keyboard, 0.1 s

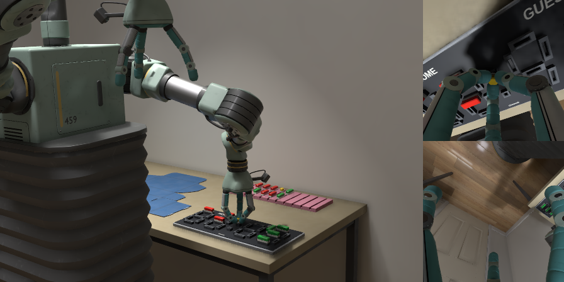R -119 83 1025, 0 100 0, 58 0 81, 142, tips 0 -82 147, 71 41 147, -71 41 147. L 62 552 1492, 0 100 0, 77 0 -64, 6, tips 0 11 144, 10 -6 145, -9 -6 145. Base. Camera 590, -1 21 98, 100 3 0

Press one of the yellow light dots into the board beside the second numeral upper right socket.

L> f3 z40
